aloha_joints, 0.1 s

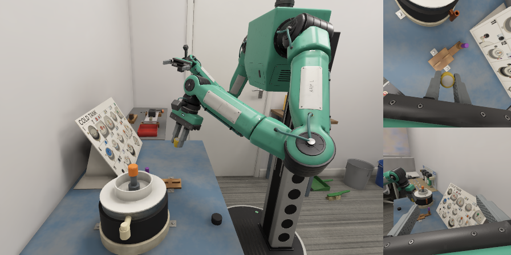R joints 8 27 12 124 -84 69 -52, 515 -223 431, 44 89 -8, 88 -42 21, 110. L joints 16 44 -31 126 -145 98 91, 479 266 185, 30 1 -95, 69 -70 21, 23. Torso joints 815. Base. Camera 466 941 471, -5 -95 -32, -100 4 4
[0.277, 0.760, -0.535, 2.207, -2.531, 1.705, 1.592, 0.21, 0.145, 0.477, 0.209, 2.163, -1.462, 1.206, -0.907, 1.00, 0.815, 0.000, 0.000, 0.000]

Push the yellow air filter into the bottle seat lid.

[0.348, 0.787, -0.517, 2.130, -2.480, 1.721, 1.796, 0.00, 0.145, 0.478, 0.209, 2.163, -1.462, 1.207, -0.907, 1.00, 0.815, 0.000, 0.000, 0.000]
